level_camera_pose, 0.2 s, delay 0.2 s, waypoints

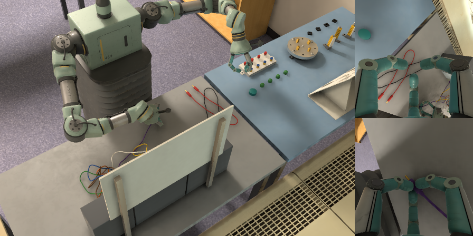R -54 1444 1119, 23 82 53, -32 57 -75, 8, tips 0 -10 130, 12 5 133, -13 5 132. L 351 1229 1226, 24 83 -50, 37 -56 -74, 26, tips 0 21 133, 18 -10 133, -18 -11 133. Base. Camera 2317, 3 79 61, 100 -3 0
R486861530523582553468557425008t500500500i500500500m500500500 L588807557524583450537444426026t500500500i500500500m500500500 B500500500

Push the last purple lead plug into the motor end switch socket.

R486856529523582553468558425000t500500501i485497489m514496490 Lt500499499i500500499m500501499
